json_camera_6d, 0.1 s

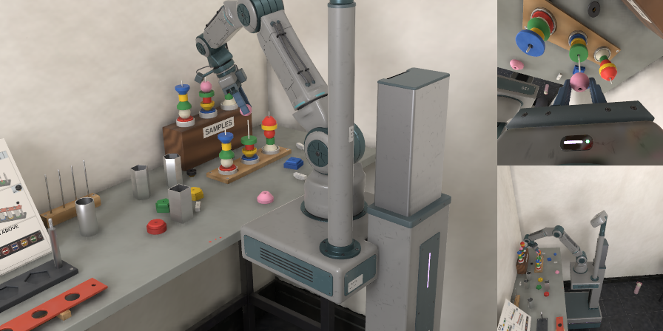R -8 -176 1975, 47 83 30, 13 -40 91, 34. Base. Camera 789, -5 -92 -39
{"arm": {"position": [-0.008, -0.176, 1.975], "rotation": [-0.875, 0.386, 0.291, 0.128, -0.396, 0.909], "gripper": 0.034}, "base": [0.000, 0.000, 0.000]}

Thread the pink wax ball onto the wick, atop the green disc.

{"arm": {"position": [-0.003, -0.167, 1.978], "rotation": [-0.874, 0.388, 0.292, 0.128, -0.396, 0.909], "gripper": 0.001}, "base": [0.000, 0.000, 0.000]}
